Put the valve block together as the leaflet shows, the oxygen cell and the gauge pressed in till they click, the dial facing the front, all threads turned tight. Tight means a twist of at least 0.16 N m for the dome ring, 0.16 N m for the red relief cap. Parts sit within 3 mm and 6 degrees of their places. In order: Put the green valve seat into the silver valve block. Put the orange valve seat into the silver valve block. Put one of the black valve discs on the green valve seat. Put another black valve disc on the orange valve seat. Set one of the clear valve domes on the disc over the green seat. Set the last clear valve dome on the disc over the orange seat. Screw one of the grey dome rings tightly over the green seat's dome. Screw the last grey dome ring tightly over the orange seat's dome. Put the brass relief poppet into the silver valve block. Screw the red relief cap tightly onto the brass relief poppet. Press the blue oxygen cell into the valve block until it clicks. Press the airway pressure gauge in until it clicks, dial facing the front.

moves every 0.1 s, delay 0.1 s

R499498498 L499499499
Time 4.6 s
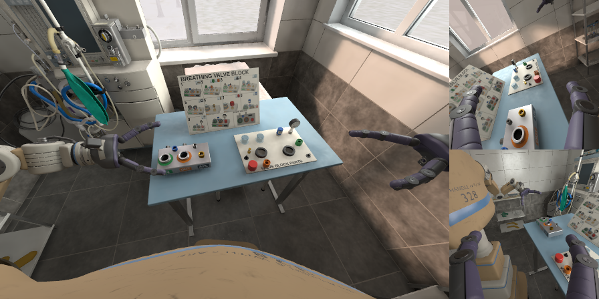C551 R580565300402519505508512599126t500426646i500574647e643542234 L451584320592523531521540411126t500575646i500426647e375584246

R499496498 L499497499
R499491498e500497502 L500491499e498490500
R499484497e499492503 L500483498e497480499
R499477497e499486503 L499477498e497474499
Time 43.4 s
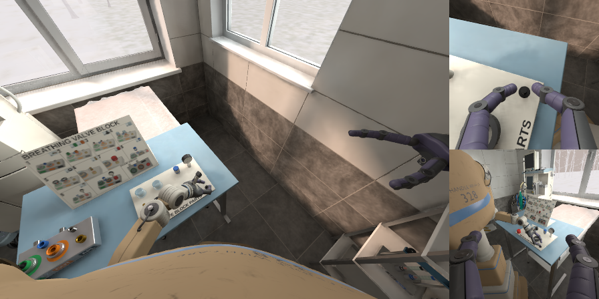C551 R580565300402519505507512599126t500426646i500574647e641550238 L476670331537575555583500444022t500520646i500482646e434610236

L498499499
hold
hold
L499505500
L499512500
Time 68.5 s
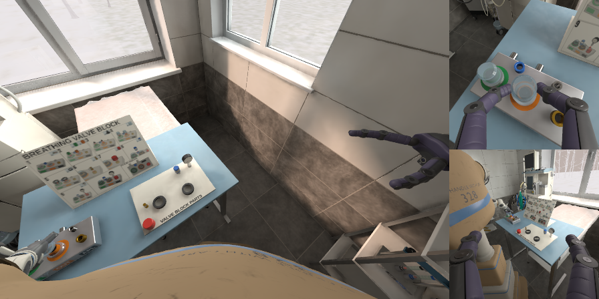C551 R580565300402519505508512599126t500426646i500574647e642550238 L343652263441576528542500591032t500525646i500476646e415592193

hold
hold
L500500500
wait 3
L500500499
L500502499
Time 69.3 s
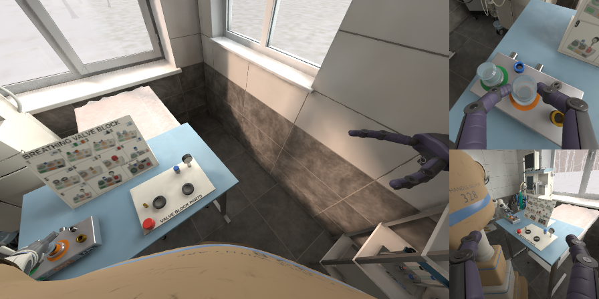C551 R580565300402519505508512599126t500426646i500574647e642550238 L343652263441576528542500591032t500525646i500476646e415592193

L500504499
L500505499
L500505499
L499506500
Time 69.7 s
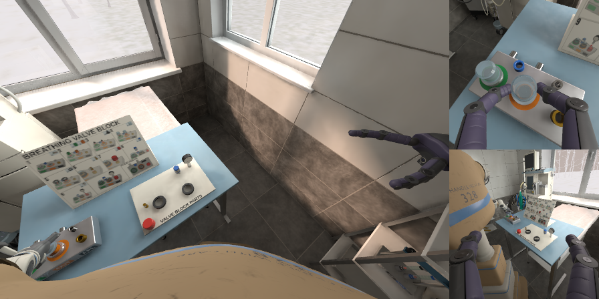C551 R580565300402519505508512599126t500426646i500574647e642550238 L344654263441576528542500591032t500525646i500476646e416593193

L499505500
L499505500
L499505499
L499505499
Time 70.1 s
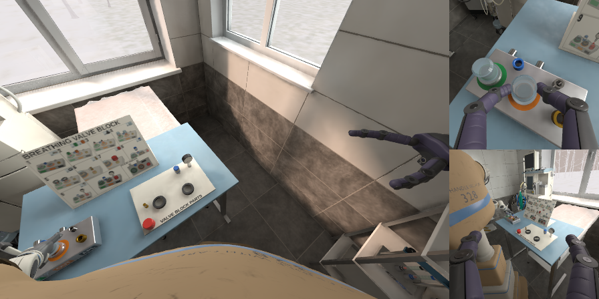C551 R580565300402519505508512599126t500426646i500574647e642550238 L344657263441576528542500591032t500525646i500476646e416594194

L500505499
L500505499
L499504499
hold
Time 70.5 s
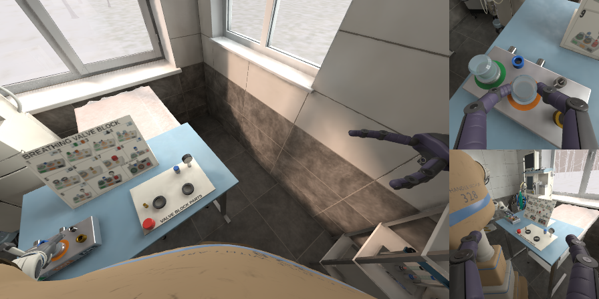C551 R580565300402519505508512599126t500426646i500574647e642550238 L344659263441576528542500591032t500525646i500476646e417594195

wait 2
Lt500494498i500508498
L499499499499501500500t500499500i500501500
Lt500502500i500498500
L499498500t500504500i500496500
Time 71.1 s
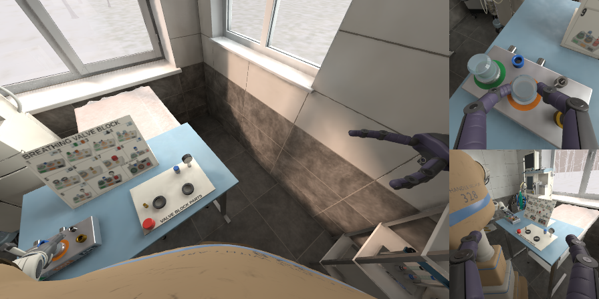C551 R580565300402519505508512599126t500426646i500574647e642550238 L344659263441576527543501590035t500525646i500474647e416594195

L499493500t500511500i500490500
L500485500t500518500i500483500
L505477505501500498500t500514500i500486500e497495494
L511473514503499496500t500507500i500492500e496497498
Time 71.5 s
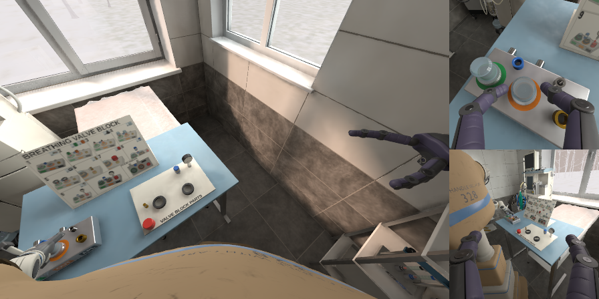C551 R580565300402519505508512599126t500426646i500574647e642550238 L344655264441576528543501590062t500540646i500462647e416593193

L522480528506497493500e499507509
L531490540508496490500e507518521
L536499545508495489500e519527534
L536503546507495488500e527528541
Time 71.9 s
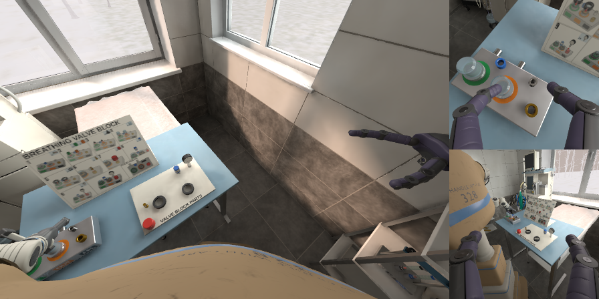C551 R580565300402519505508512599126t500426646i500574647e642550239 L355648277448579532538488592070t500544646i500457647e419599201

L537505547507495488500e524524542
L537506547506494488500e510516535
L537506546506494488500e498511531
L537505545505494488500e495509531
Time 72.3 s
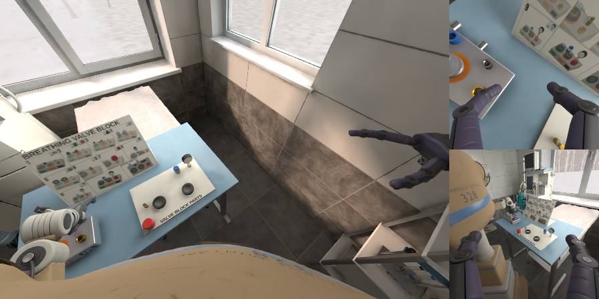C551 R580565300402519505508512599126t500426646i500574647e642550238 L370651297459584536527473592070t500544646i500457647e423607216

L538506541502496487500e496508534
L542508537498499487500e500506536
L546510528493505487500e509506535
L551513517489511487500
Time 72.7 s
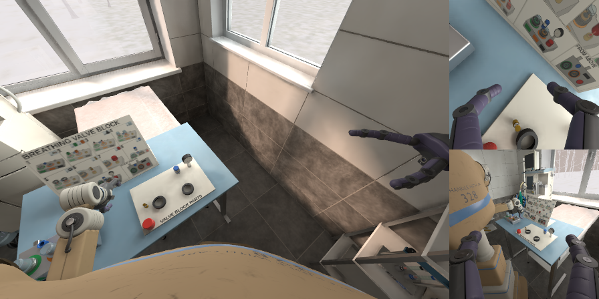C551 R580565300402519505508512599126t500426646i500574647e642550238 L388655314474590535518469593070t500544646i500457647e423610231

L552515503484517489500
L553517494481522491500
L548519489480523493500
L540520489482520495500
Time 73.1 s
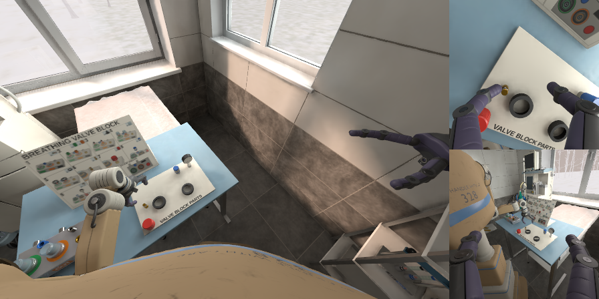C551 R580565300402519505508512599126t500426646i500574647e642550238 L411662315494599516539488591070t500544646i500457647e428610240

L526519492488514497500
L515518494493508498500
L505510496
L501503498
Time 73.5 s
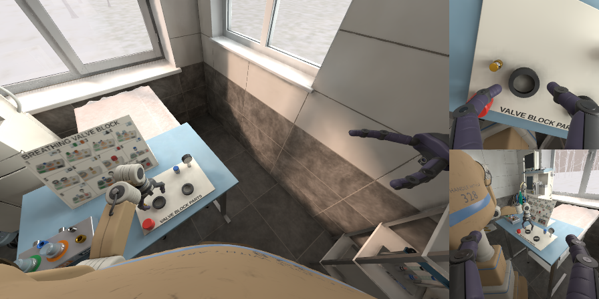C551 R580565300402519505507512599126t500426646i500574647e642550238 L422670312499600500555500584070t500544646i500457647e429610244

L499500499500500499500
hold
hold
hold
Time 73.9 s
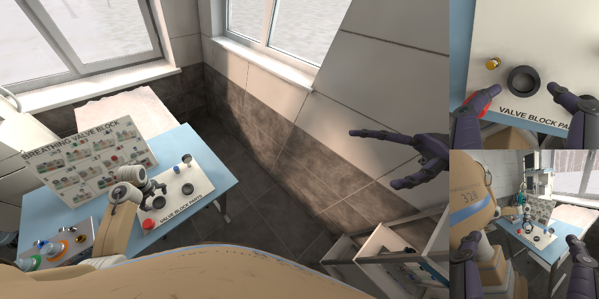C551 R580565300402519505507512599126t500426646i500574647e642550238 L422670312500600500555500584070t500544646i500457647e430610244

hold
L498498499
hold
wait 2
L499506499
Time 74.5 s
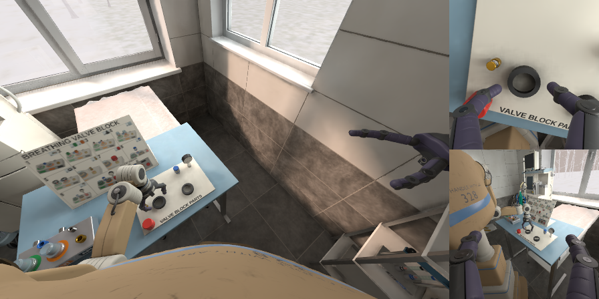C551 R580565300402519505507512599126t500426646i500574647e642550238 L422670312500600500555500584070t500544646i500457647e430610244

L499512499
L499513498
L499511498
L499506498
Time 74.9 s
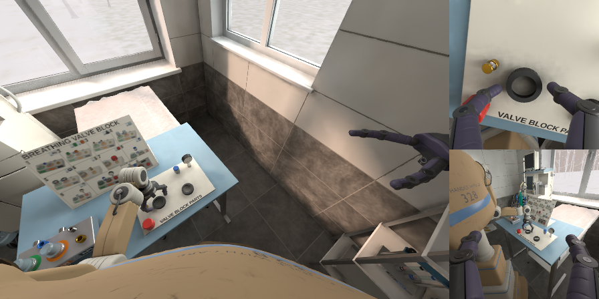C551 R580565300402519505507512599126t500426646i500574647e642550238 L422675311500600500555500584070t500544646i500457647e430610244

hold
hold
Lt500495500i500505500
hold
Lt500495500i500505500
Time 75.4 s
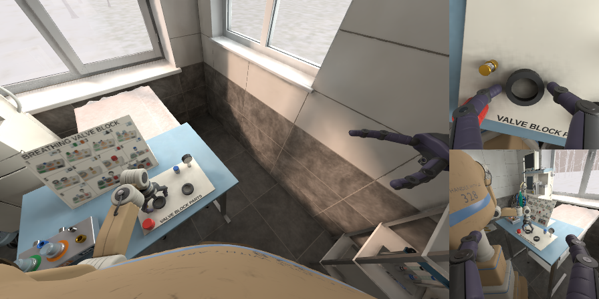C551 R580565300402519505507512599126t500426646i500574647e642550238 L422676311500600500555500584065t500541646i500459647e430610244

Lt500495500i500505500
Lt500495500i500505500
Lt500495500i500505500
Lt500498499
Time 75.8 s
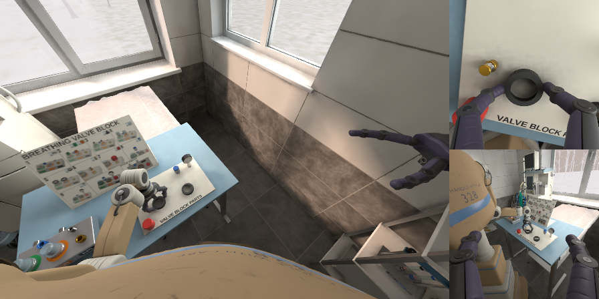C551 R580565300402519505507512599126t500426646i500574647e642550238 L422676311500600500555500584055t500536646i500464647e430610244

Lt500493499i500512498
Lt500487497i500520495
Lt500485497i500521495
Lt500484497i500522495
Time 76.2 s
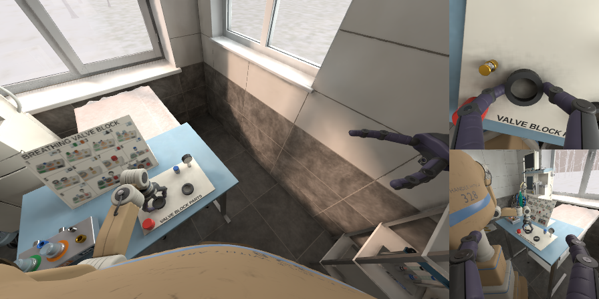C551 R580565300402519505507512599126t500426646i500574647e642550238 L422676311500600500555500584052t500535646i500466646e430610244

L499494499
L499488499
L494477497501498500500
L487467494502495500500
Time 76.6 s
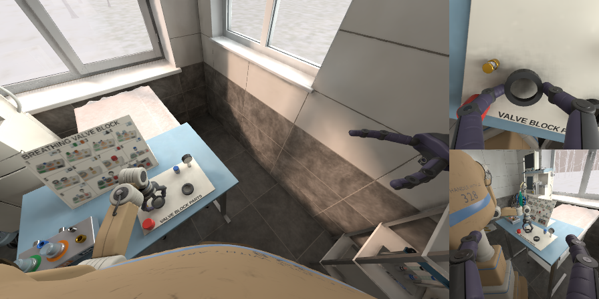C551 R580565300402519505507512599126t500426646i500574647e642550238 L421671311500600501554499584052t500534646i500466646e430610243

L473465488503489501500
L460468482504484501500
L451473479505481502500
L448477477505478502500
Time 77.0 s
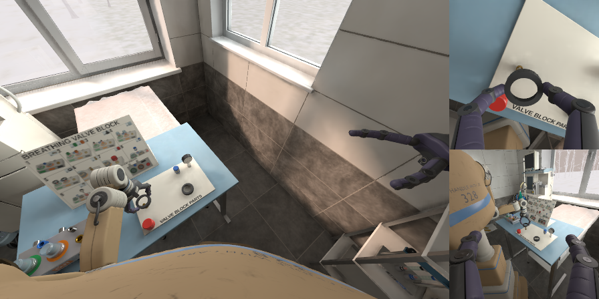C551 R580565300402519505507512599126t500426646i500574647e642550238 L406657305498600507535494593052t500534646i500466646e429610238

L448480477505478503500
L446481476505477504500e495499496
L445483474503477503500
L446486472502475502500
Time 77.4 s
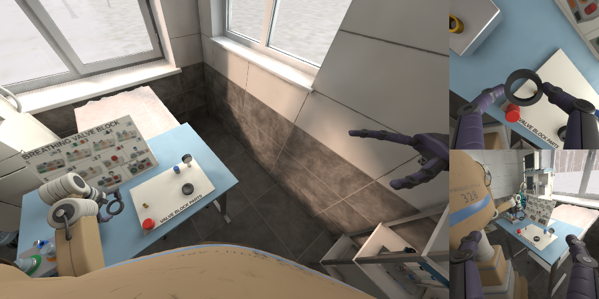C551 R580565300402519505507512599126t500426646i500574647e642550238 L384650295491599512503488599052t500534646i500466646e428610236

L448490471501474501500
L448493469500473500500
L449496466499471498500
L449498463499469497500
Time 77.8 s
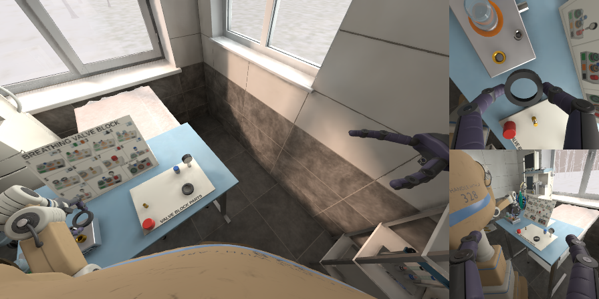C551 R580565300402519505508512599126t500426646i500574647e642550238 L363647282488599509465488593052t500534646i500466646e421610238

L451500463499469496500
L451502462498469495500
L451502462498469495500
L451502462498469495500
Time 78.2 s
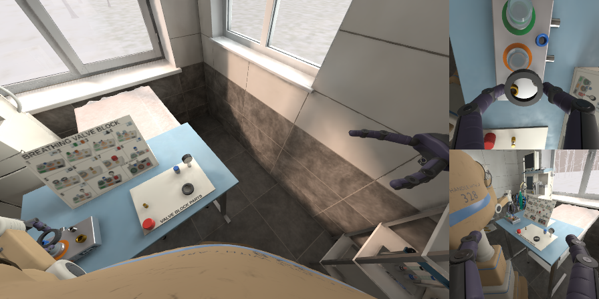C551 R580565300402519505508512599126t500426646i500574647e642550238 L343648266494600503427493568052t500534646i500466646e407606240

L455503464499471495500
L460505467499474496500
L472507476499481498500
L482508485499488499500
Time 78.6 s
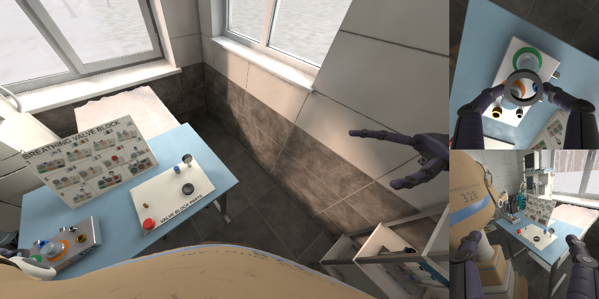C551 R580565300402519505508512599126t500426646i500574647e642550238 L328650253500600501407499537052t500534646i500466646e393600242

L491505493499494500500
hold
L500499498
hold
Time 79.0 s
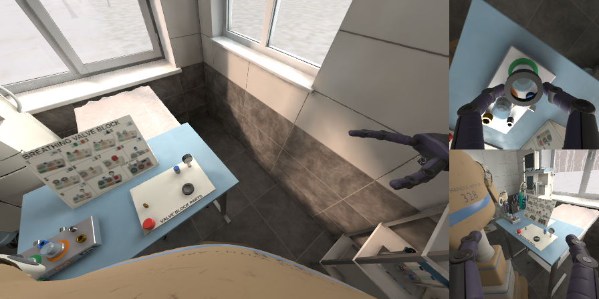C551 R580565300402519505508512599126t500426646i500574647e642550238 L325652251500600500405500532052t500534646i500466646e391598242

hold
hold
hold
L501499499
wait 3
L500500499
L500502498
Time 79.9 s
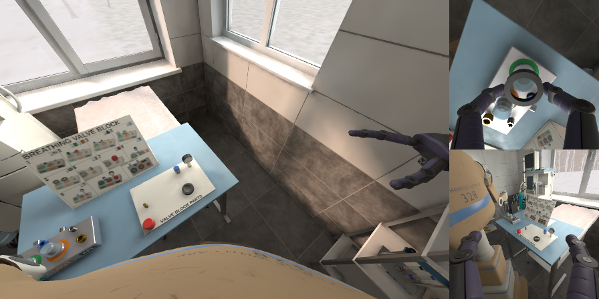C551 R580565300402519505508512599126t500426646i500574647e642550238 L326652251500600500405500532052t500534646i500466646e391599242

L500504498
L500505499
L500504499
L500504499
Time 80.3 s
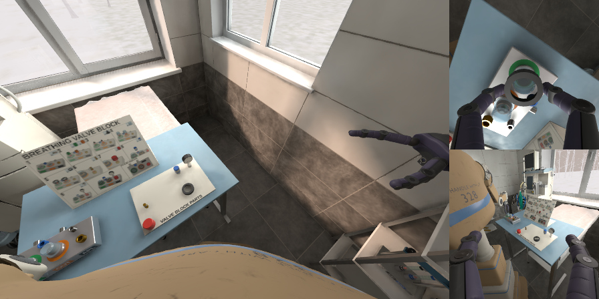C551 R580565300402519505508512599126t500426646i500574647e642550238 L326654251500600500405500532052t500534646i500466646e391599243

L500505499
L500505499
L500504499
L500504499
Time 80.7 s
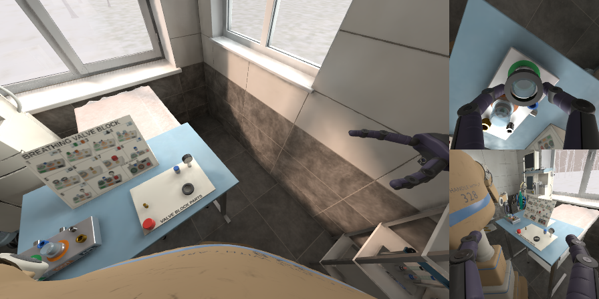C551 R580565300402519505508512599126t500426646i500574647e642550238 L326656251500600500405500532052t500534646i500466646e391599244

L500504499
L500504499
L500504499
L500505499
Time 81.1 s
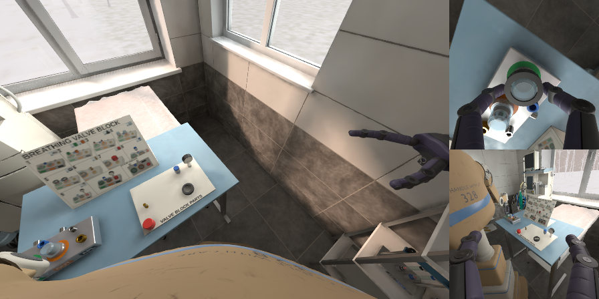C551 R580565300402519505508512599126t500426646i500574647e642550238 L326658251500600500405500532052t500534646i500466646e391599244

L500505499
L500504499
L500504499
L500504499
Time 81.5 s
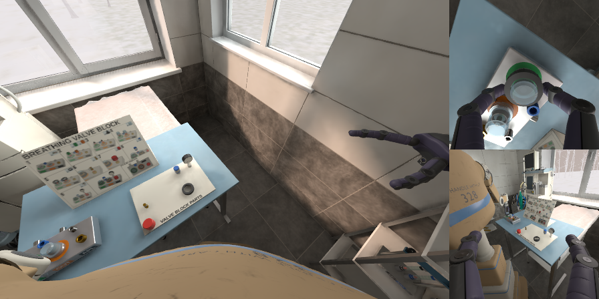C551 R580565300402519505508512599126t500426646i500574647e642550238 L326661251500600500405500532052t500534646i500466646e391599245

L500504499
L500504499
L500504499
hold
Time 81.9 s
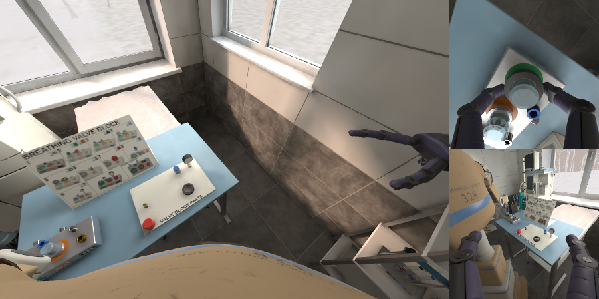C551 R580565300402519505508512599126t500426646i500574647e642550238 L326663251500600500405500532052t500534646i500466646e391599246

hold
hold
L500501500500523500500
L500501500500546500500
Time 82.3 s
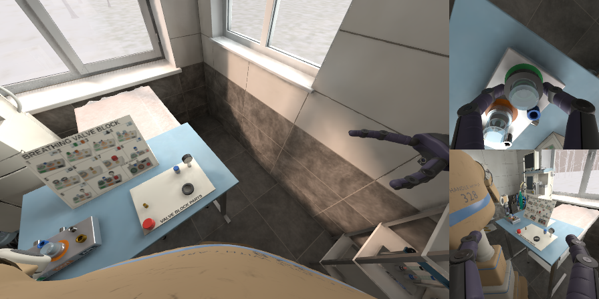C551 R580565300402519505508512599126t500426646i500574647e642550238 L325663251500600500410500543052t500534646i500465646e391599246

L500501499500556500500
L500501499500558500500
L500501500500558500500
L500501500500558500500
